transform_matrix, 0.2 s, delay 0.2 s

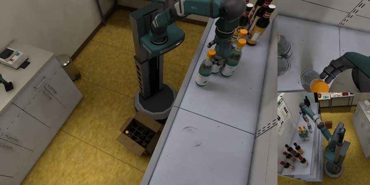R 567 -66 1501, -57 7 -82, 81 -10 -58, 49, tips 15 15 125, 21 78 125, 4 78 125. Base. Camera 900 -599 2104, -49 21 -85, 53 84 -10
matrix: 0.123 0.809 -0.575 0.567 0.992 -0.101 0.071 -0.066 -0.001 -0.579 -0.815 1.501; gripper: 0.049; thumb: 0.015 0.015 0.125; index: 0.021 0.078 0.125; middle: 0.004 0.078 0.125
base: 0.000 0.000 0.000

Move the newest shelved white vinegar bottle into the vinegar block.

matrix: 0.124 0.910 -0.396 0.566 0.992 -0.116 0.044 -0.065 -0.006 -0.398 -0.917 1.546; middle: 0.004 0.079 0.125
